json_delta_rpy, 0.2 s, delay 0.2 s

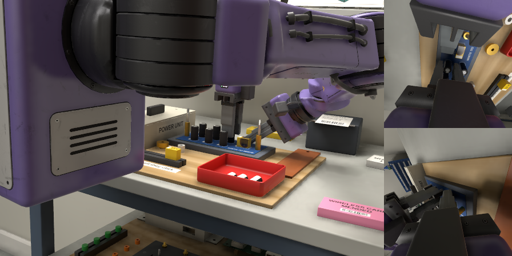R 610 -42 39, -8 78 -62, 7 -62 -78, 0. L 596 4 53, 1 0 -100, -99 -10 -1, 25. Base. Camera -258 -519 288, 78 58 -23, 61 -79 5

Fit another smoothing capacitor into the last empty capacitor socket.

{"right": {"position": {"x": 0.0, "y": -3.1, "z": 11.4}}, "left": {"position": {"x": -0.1, "y": -2.3, "z": 16.0}}}
